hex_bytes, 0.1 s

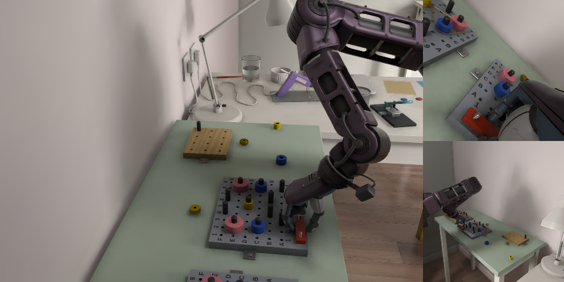R 155 509 608, 0 100 0, -99 0 16, 12, tips 12 22 104, 12 57 105, 5 38 53, -8 35 47, -18 35 43. Base. Camera 538, -1 47 88, 100 3 0

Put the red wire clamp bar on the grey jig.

7FD8037C6800800800D71800800800800800800800800800800800800800800800800800800
